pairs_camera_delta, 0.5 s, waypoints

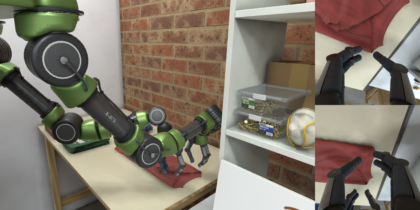R 174 249 1043, 1 96 27, 77 17 -61, 26, tips 0 -22 146, 12 21 146, -12 21 147. L 58 273 961, 0 96 27, 85 14 -51, 26, tips 0 22 145, 12 -21 147, -12 -21 147. Base. Camera 587, 0 -96 -27

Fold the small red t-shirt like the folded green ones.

R: position x=-1 y=+41 z=+11 rotation rx=-0.1 ry=-2.5 rz=-0.4 grip=+1 thumb thumb_x=+0 thumb_y=+0 thumb_z=+0 index index_x=+0 index_y=+0 index_z=+0 middle middle_x=+0 middle_y=+1 middle_z=-1 | L: position x=+9 y=+43 z=+8 rotation rx=+0.1 ry=+3.0 rz=+0.8 grip=+1 thumb thumb_x=+0 thumb_y=+0 thumb_z=+0 index index_x=+0 index_y=+0 index_z=+0 middle middle_x=+0 middle_y=+0 middle_z=+0 | base forward=+0 left=+0 turn_left=+0.0
